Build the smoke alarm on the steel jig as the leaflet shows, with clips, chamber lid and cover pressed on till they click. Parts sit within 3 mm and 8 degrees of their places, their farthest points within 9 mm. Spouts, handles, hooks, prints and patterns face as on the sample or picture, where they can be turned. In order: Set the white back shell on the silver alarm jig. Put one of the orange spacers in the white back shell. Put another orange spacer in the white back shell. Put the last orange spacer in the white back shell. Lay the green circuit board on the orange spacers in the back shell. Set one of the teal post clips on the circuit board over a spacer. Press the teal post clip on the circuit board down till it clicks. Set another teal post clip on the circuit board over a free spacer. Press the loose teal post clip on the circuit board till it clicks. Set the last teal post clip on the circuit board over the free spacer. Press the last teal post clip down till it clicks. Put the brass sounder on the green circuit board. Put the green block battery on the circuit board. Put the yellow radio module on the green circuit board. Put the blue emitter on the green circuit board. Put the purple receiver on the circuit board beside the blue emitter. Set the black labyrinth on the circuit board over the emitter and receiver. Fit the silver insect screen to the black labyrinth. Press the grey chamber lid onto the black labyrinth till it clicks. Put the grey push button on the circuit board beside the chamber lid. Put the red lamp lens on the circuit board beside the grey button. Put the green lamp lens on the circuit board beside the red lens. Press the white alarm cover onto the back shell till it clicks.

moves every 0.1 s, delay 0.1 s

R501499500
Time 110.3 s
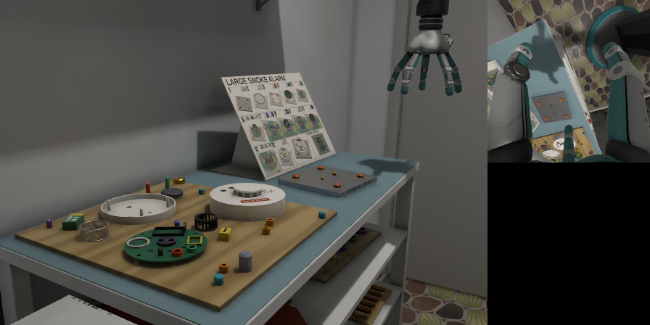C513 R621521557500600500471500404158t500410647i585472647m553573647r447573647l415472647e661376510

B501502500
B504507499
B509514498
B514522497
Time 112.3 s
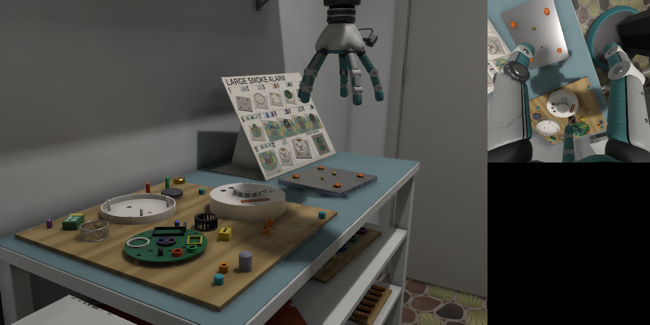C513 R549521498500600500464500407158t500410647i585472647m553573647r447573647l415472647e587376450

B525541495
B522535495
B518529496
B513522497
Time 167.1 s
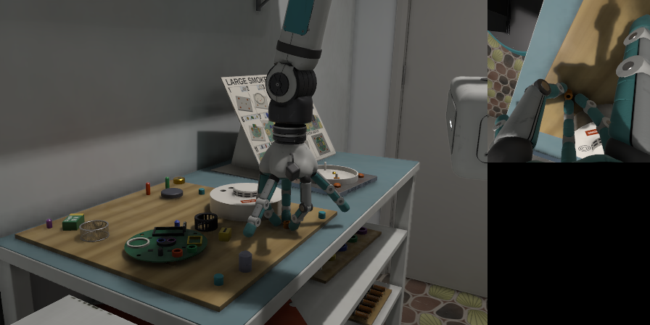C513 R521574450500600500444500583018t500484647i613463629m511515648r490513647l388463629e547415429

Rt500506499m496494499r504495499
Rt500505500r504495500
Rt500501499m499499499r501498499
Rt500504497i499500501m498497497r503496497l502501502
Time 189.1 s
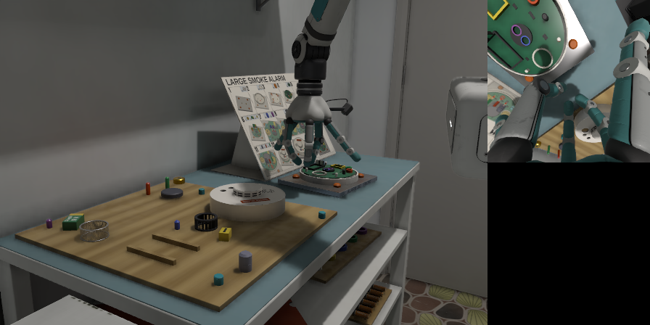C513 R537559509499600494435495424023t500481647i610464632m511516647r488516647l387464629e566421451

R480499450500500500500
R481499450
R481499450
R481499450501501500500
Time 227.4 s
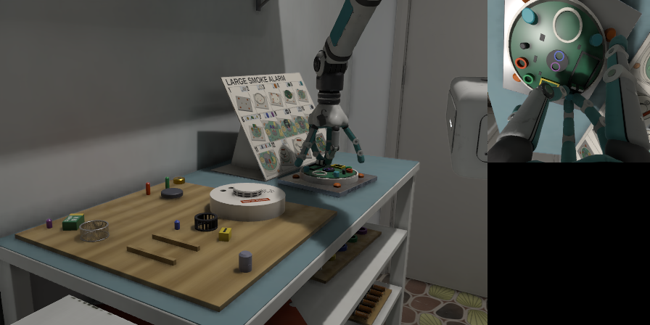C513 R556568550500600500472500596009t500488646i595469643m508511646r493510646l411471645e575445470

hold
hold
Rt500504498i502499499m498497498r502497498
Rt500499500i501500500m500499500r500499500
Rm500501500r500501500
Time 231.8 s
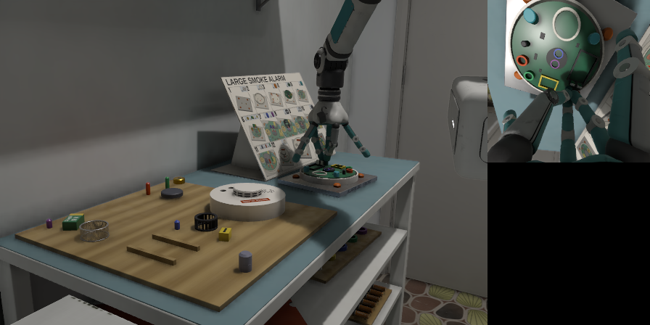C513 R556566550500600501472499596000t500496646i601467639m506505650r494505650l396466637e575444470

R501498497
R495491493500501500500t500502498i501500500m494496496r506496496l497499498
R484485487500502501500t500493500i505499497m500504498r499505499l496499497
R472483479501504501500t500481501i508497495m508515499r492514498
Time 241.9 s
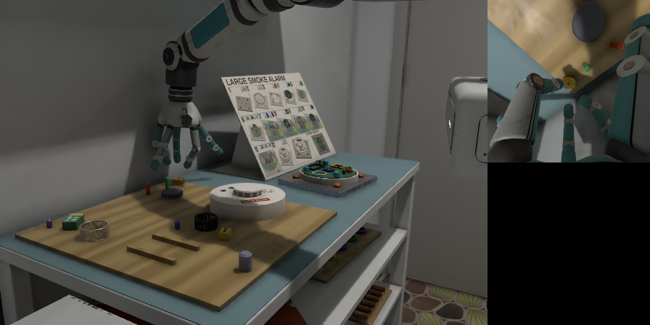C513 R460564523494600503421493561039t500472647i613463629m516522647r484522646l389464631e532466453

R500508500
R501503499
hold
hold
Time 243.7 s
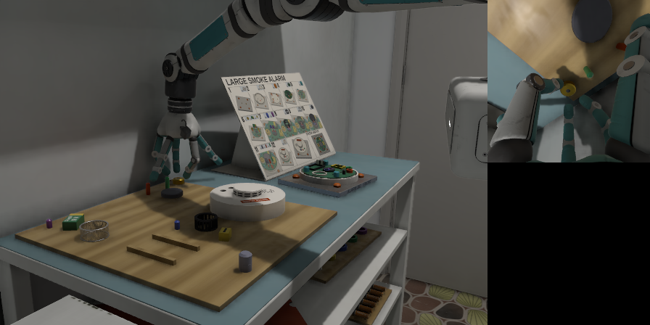C513 R460570523494600503421493561039t500472647i613463629m516522647r484522646l389464631e531473453

R501507499
hold
hold
Rt500502500m499499500r501499500l498500498
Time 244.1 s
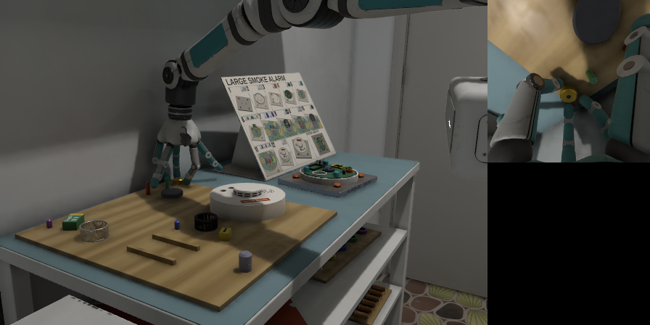C513 R460574523494600503421493561039t500472647i613463629m516522647r484522646l389464631e531475454

Rt500505500m497496500r503496500
Rt500505500
Rt500505500m497496500r503496500
Rt500505500m497496500r503496500
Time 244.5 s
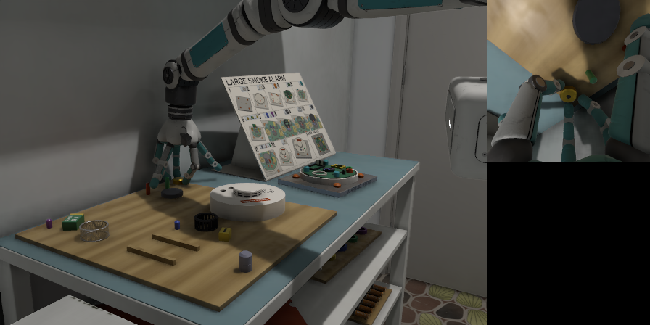C513 R460574523494600503421493561032t500476647i613463629m514519647r485520647l390465632e531475454

Rt500505500m497496500r503496500
Rt500501500m499499500r501500500
Rt500505497i499501501m497497498r502497498l498499498
Rt500509495i496502504m495494496r505494496l501500500
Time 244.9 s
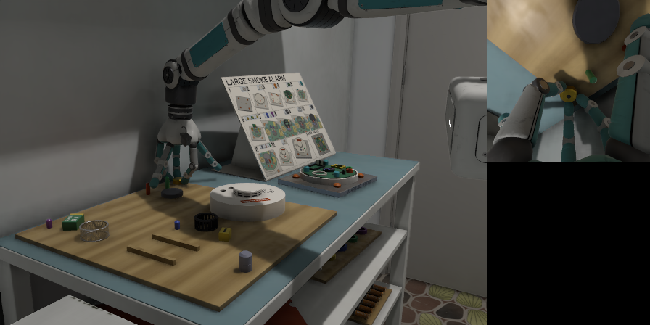C513 R460574523494600503421493561027t500479648i613463629m513517648r487518647l390465632e531475454

Rt500512493i493502506m494492494r506491494l504501503
R501498500i494502505r506492495l506502505
R501494500t500511495i494502505m494491495r506491495l505501504
R502487499t500510495i494502505l503501502
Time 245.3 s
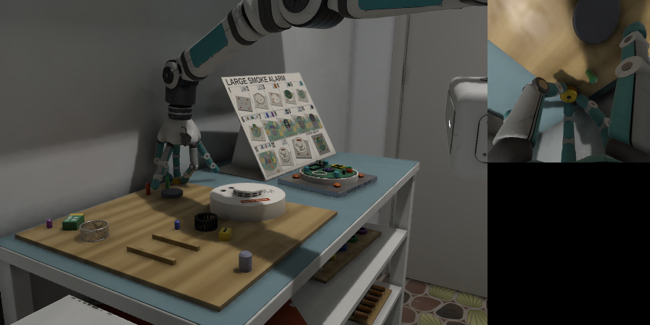C513 R460574523494600503421493561025t500481646i607465635m512517646r488517646l397467638e531475454

R506477495500497500500i494502505
R513471490500493500500i494502504
R522474484500489500500i497501502l503501502
R530481479500487500500l504501503
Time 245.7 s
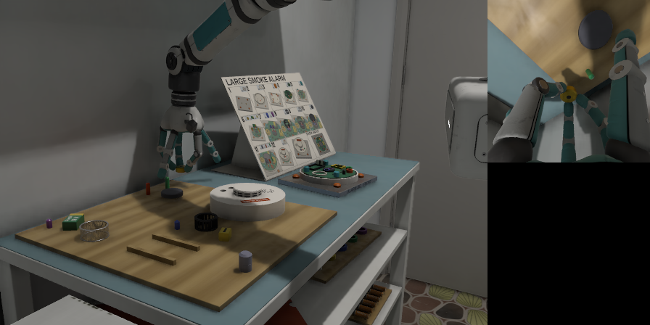C513 R463564521494600503417493555025t500480646i600468640m512517646r487517646l400468640e532463453

R535487475500485499500i496501502
R540492472500484499500
R544497471500483499500l498499499
R547499474500482499500i496501502
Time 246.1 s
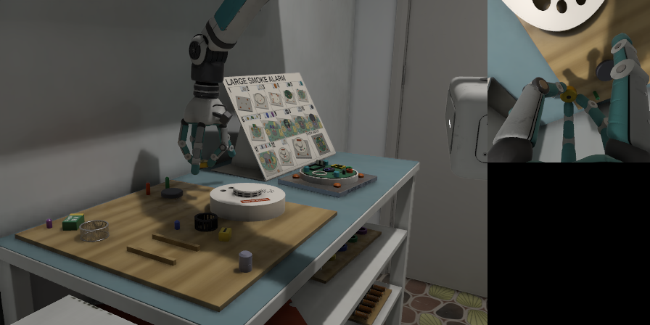C513 R479560510493600502407493535025t500480646i596469642m512517646r487517646l403468642e539441449

R550499481500482499500i496501502
R552499490499483499500
R552500499499483499500i496501502
R551500506500482499500
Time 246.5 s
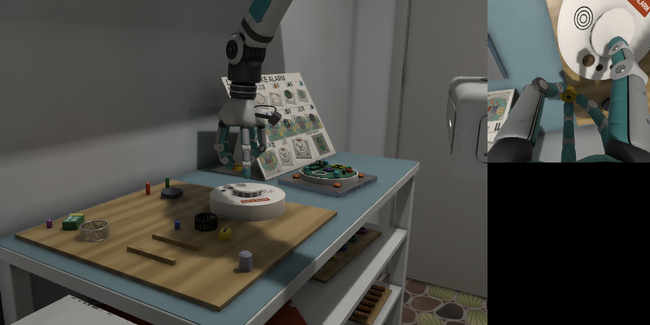C513 R500560504494600501401494509025t500480646i592470644m512517646r487517646l403468642e549427446

R551499512500482499500
R549499518500482499500
R548500522500482499500
R546500525500483499500
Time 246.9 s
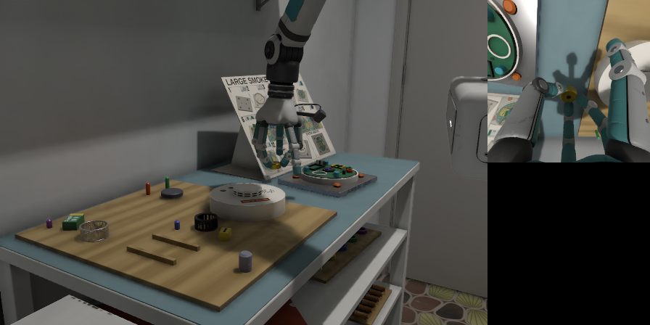C513 R521560510494600499402494482025t500480646i590470645m512517646r487517646l403468642e559423449

R545500526500483499500
R544503525500483499500
R539506522500484500500
R531508517500487500500
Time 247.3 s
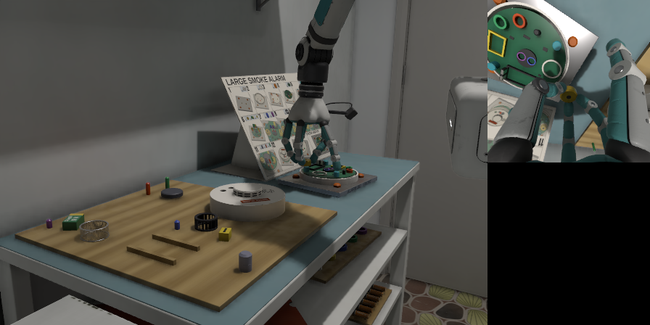C513 R540561521495600497409495458025t500480646i590470645m512517646r487517646l403468642e568425455

R521510511500491499500
R511509505
R505506501501499500500
R502502500
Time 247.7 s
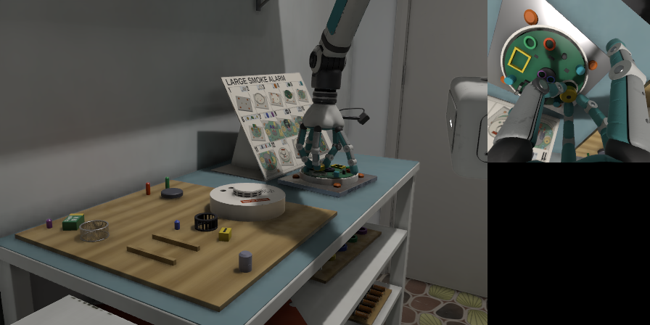C513 R548566526496600496414495448025t500480646i590470645m512517646r487517646l403468642e572430460

hold
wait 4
R500498498
hold
hold
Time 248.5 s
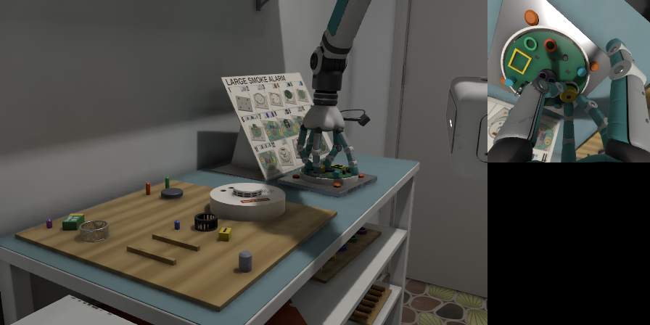C513 R548566526496600497414495448025t500480646i590470645m512517646r487517646l403468642e572430460

hold
hold
Rt500510495i499501500r507492495
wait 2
R502499499498499502500
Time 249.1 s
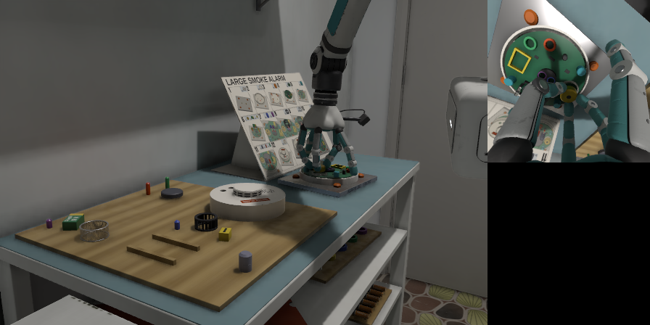C513 R548566526496600497414495448025t500480646i589471645m512516647r488517646l403468642e572430460

R502500498497499503500
R502500498498500503500
R501501499
R501503499
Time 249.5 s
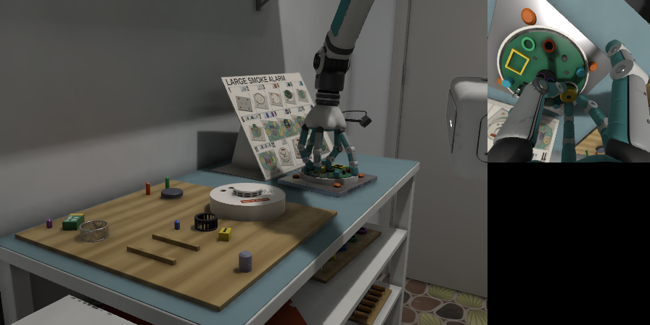C513 R549566526492600494415490448025t500480646i589471645m512516647r488517646l403468642e573431461

R501504498
R501503499
R500501499
R500500499m493492494
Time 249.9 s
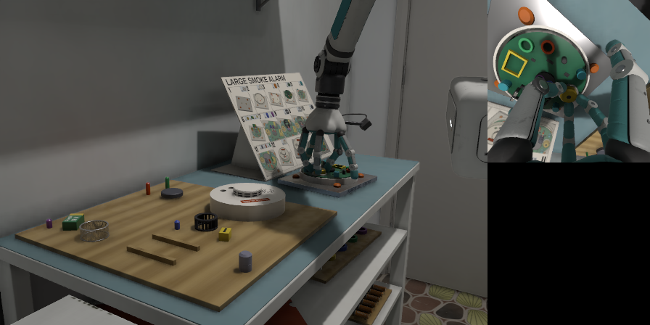C513 R549568526492600494415490448025t500480646i589471645m512516647r488517646l403468642e573432462

hold
hold
Rt500505498m496496498r503496498l499500499
Rt500501500m500500501r501500500l499500500
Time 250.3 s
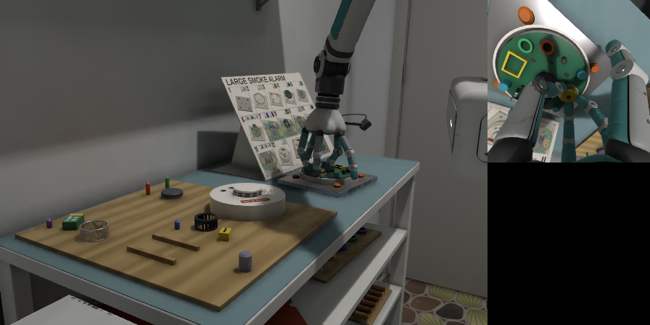C513 R548568526492600494415490448025t500480646i589471645m512517646r488517646l403468642e573432462

Rt500499500m501500500r500501500
Rm501500500r500501500
Rt500499499m501500499r499500499
Rt500498500m501501500r499501500l501500500
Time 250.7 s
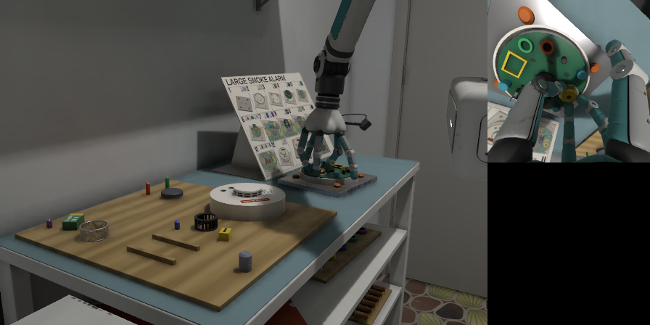C513 R548568526492600494415490448028t500479646i589471645m513518647r487519647l402468641e573432462

Rt500495500m502504499r497503499l501500501
R501499499t500494500m502503500l502500502
Rr499502500l502501502
Rt500496500l499500500
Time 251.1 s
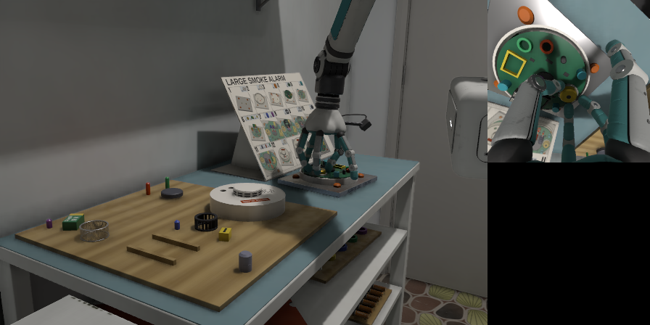C513 R549568526492600494415490448035t500475646i589471645m515521646r485521646l403468642e573432462

R501495499
R501490499
R494483495500501500500t500499501i511496494m501501500r499500500l492497494
R483479488500502499500t500500501i513496492l489496491
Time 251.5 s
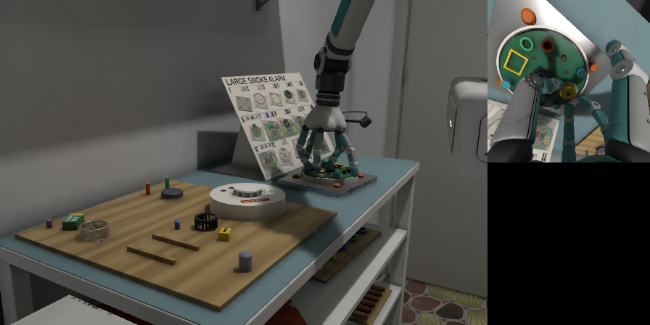C513 R548566526492600494415490448038t500472646i589471645m515521646r485522646l403468642e573431461

R469481481500504499500i517495490r499501500l488496491
R459487475500506499500t500501500i515495490l491497492
R453493471500508499500i511496492l494498495
R451497470500508499500i506498495l496499497
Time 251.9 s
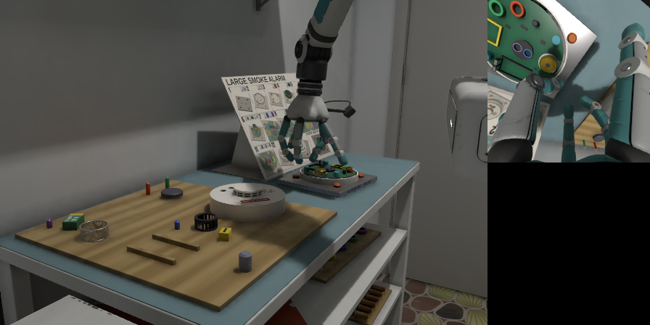C513 R534559517494600495411492455039t500472647i609465633m516522647r484522646l391464632e568425455

R451499471500508499500
R452499471501508499500
R452499471501508499500i502499498l499500499
R452499470500508499500
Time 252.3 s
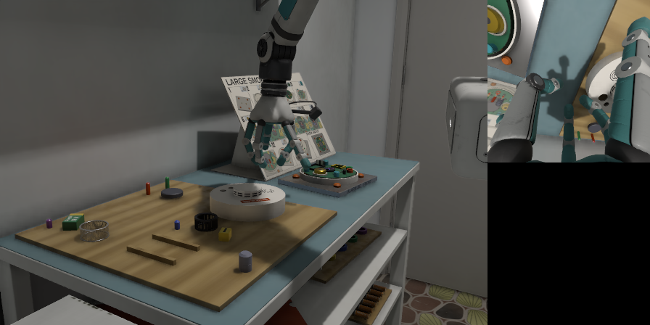C513 R513559505495600497406494466039t500472647i611464631m516522647r484522646l389464631e557424448

R452499470500508499500
R452499471501507499500
R452499471501507499500
R452499471500508499500
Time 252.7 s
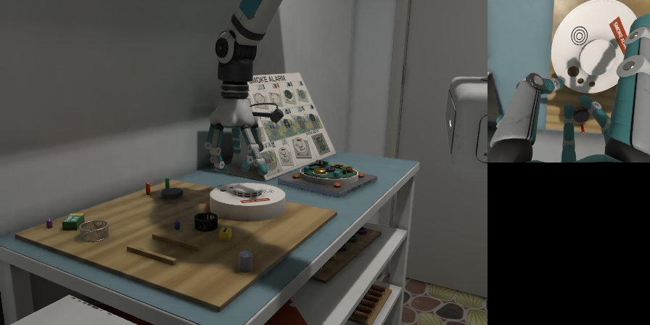C513 R492559492497600498403497477039t500472647i613463629m516522647r484522646l389464631e546425442

R452499471500508499500
R452499472501508499500
R452499472501508500500
R452499472501507500500
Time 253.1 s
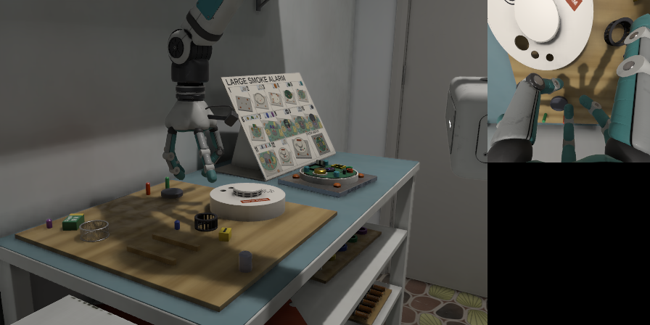C513 R471559480500600499401500489039t500472647i613463629m516522647r484522646l389464631e536430435

R452499471500505499500
R452499471500503500500
R452499472
R453499472
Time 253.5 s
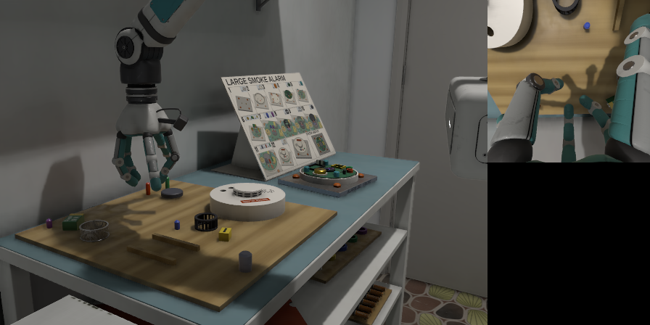C513 R449559467501600500400501496039t500472647i613463629m516522647r484522646l389464631e525438428

R453501472
R453504472
R459509475
R468514481
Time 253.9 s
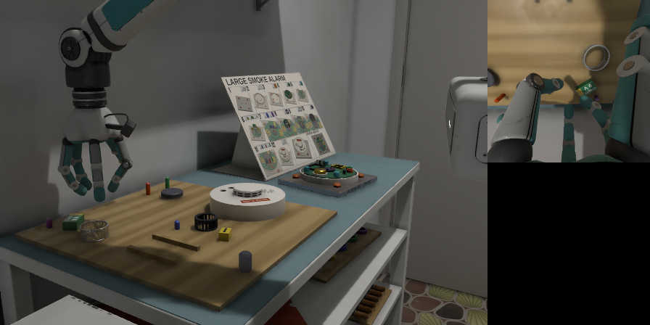C513 R429560455501600500400501495039t500472647i613463629m516522647r484522646l389464631e516452422

R479515488
R490513494
R497508498
hold
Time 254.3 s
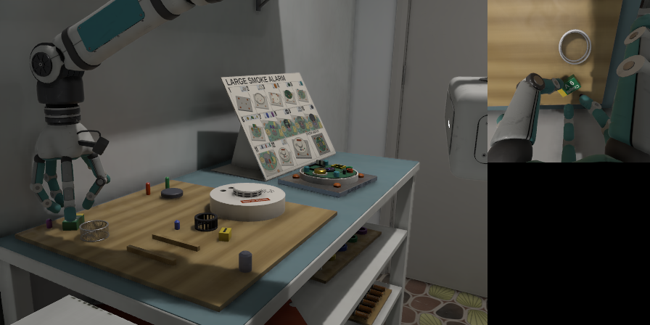C513 R420567450500600500400500495039t500472647i613463629m516522647r484522646l389464631e511466419

hold
hold
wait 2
R502499501
R503499502
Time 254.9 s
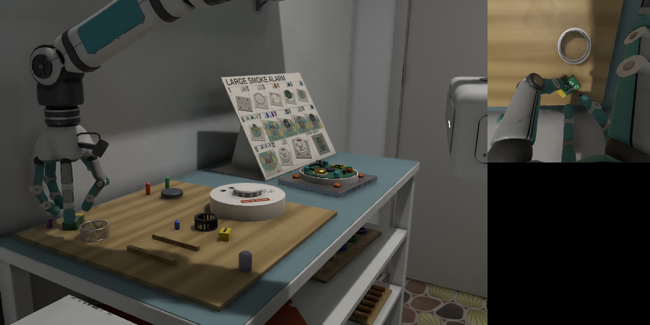C513 R420567450500600500400500495039t500472647i613463629m516522647r484522646l389464631e511467419

hold
R502499501
hold
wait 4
R501502500500502500500
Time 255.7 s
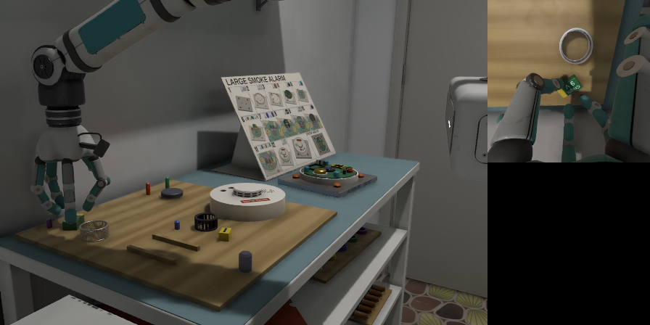C513 R421567450500600500400500495039t500472647i613463629m516522647r484522646l389464631e511467420

R501506500500503500500
R501510500
R501510501
R501509501
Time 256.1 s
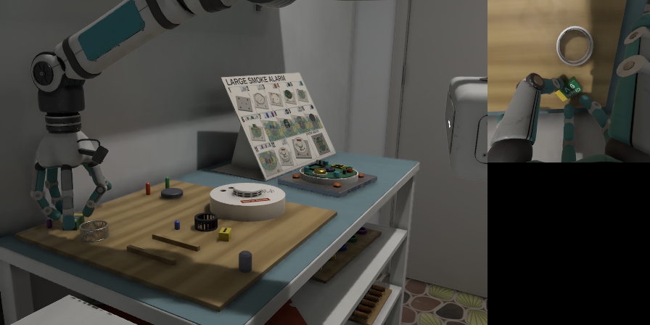C513 R420571450500600500400500498039t500472647i613463629m516522647r484522646l389464631e510470420

R501506500
hold
R502500500
Rt500502500m499499500r501499500
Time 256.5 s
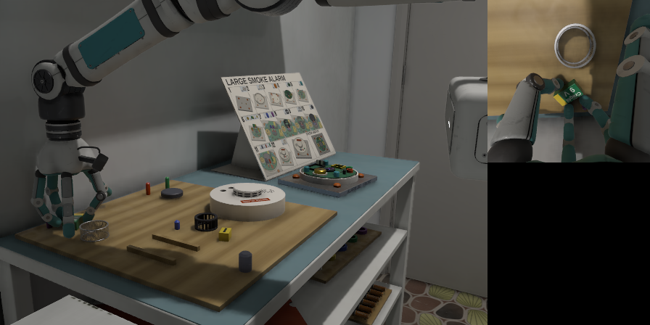C513 R420573450500600500400500498039t500472647i613463629m516522647r484522646l389464631e510472420

Rt500505500m497496500r503496500
Rt500505500
Rt500505500m497496500r503496500
Rt500505500m497496500r503496500
Rt500503500m497496500r503496500
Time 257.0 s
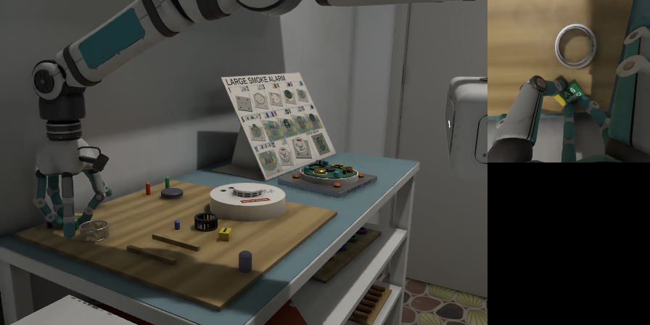C513 R420573450500600500400500498030t500477647i613463629m514519647r486519647l389464631e510472420

Rt500503499m498498499r501498499
Rt500508495i498501502m496494496r503494496l501500500
Rt500513493i495502505m494491494r506491494l504501503
Rt500514492i493503506m493489494r507490494l506502505
R501497500i493502506l506502505
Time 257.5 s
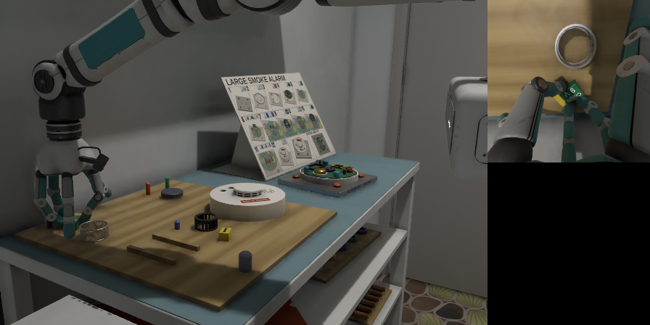C513 R420573450500600500400500498026t500479646i612464630m512517646r488517646l392465633e510472420

R501492500t500514493i494502505l504501503
R503486501i494502505m495489494r505490495
R510476506500502500500i494502505l502501501
R518469512500504500500
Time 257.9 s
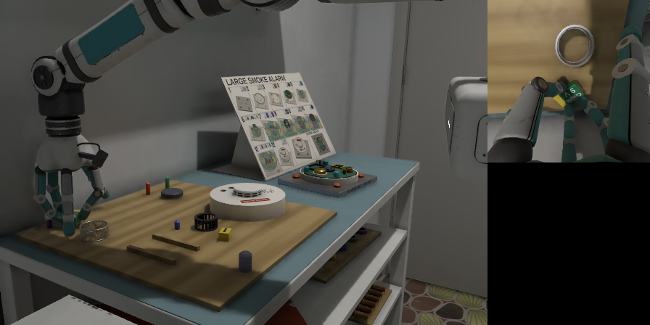C513 R420571450500600500400500498025t500480646i604466637m511517646r489517646l399467639e510470420

R530472521500506500500r504490495l503501502
R540481528500507500500l504502503
R545490532500507500500
R546495533499507500500
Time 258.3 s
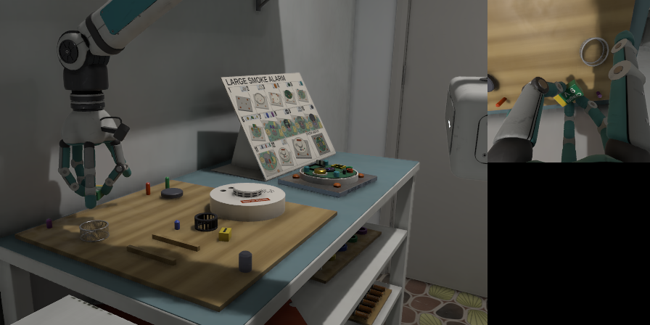C513 R432560459500600500400500506025t500479646i600468640m511517646r489517646l402468641e516451423

R546498533499508500500m496489494r503490495l500499500
R546498533500508499500
R547499532501508499500l498499499
R546499532500508500500l497499498
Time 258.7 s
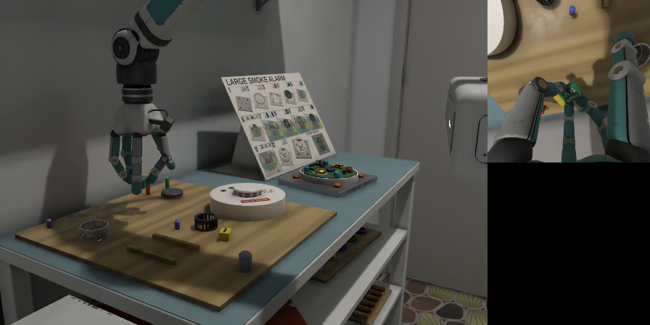C513 R451559473500600500402500517024t500479646i600468640m511516646r489517646l403468642e525440431

R546499532500507500500
R546499533500507499500
R546499532500508499500
R546499532500508500500m497488494
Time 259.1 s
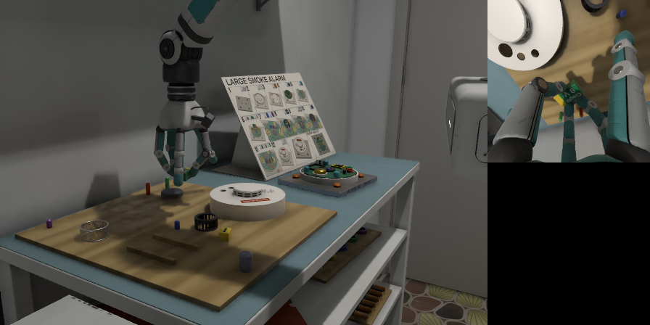C513 R471559487500600500404500528024t500479646i600468640m511516646r489517646l401467640e534434438

R546499532500507500500
R546499532501507500500
R545499532501508500500
R545499531500508499500r502490495
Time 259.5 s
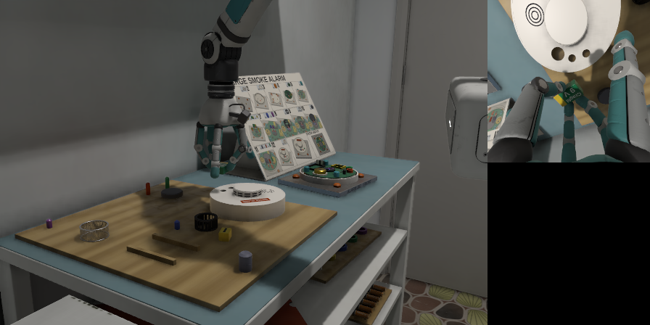C513 R490559501499600500408500539024t500479647i600468640m512516646r489516646l400467640e544431445

R546499531500508499500
R546499532500507500500
R546498532500507500500
R545498532500508500500
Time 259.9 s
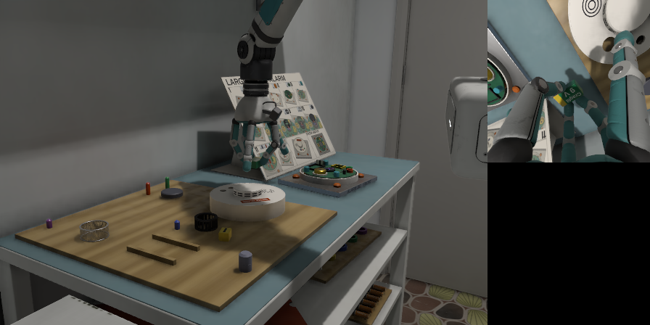C513 R510559515500600499413500549024t500479647i600468640m512516646r489516645l400467640e553430452

R545499531501508499500t500515492m498488495r501490496
R546500531501507499500
R545501531500507500500
R543503529500508500500
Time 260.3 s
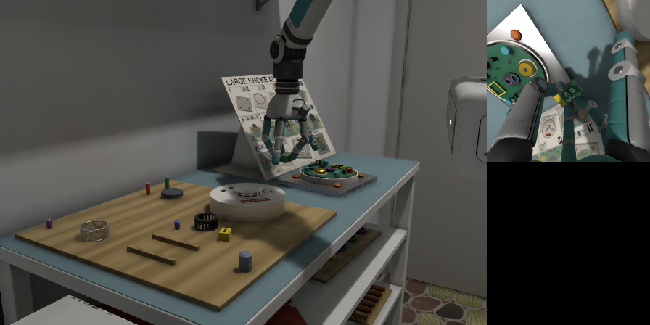C513 R529559530500600500419500559025t500479647i600468640m512516646r489516645l400467640e563432458

R536506525501507500500
R528508519501505500500
R517510510
R507509503
